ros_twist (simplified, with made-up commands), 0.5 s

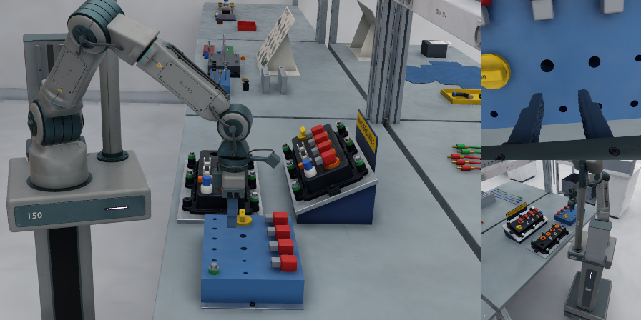R 430 359 113, 0 0 -100, 97 -25 0, 36. Base. Camera 1747 -28 780, -89 27 -36, 28 96 3

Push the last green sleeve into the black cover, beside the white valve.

twist: {linear: {x: 0.206, y: -0.113, z: -0.001}, angular: {x: 0.00, y: 0.00, z: 0.00}}
gripper: {position: 0.036}
cmd_vel: {linear: {x: 0.000, y: 0.000}, angular: {z: 0.000}}
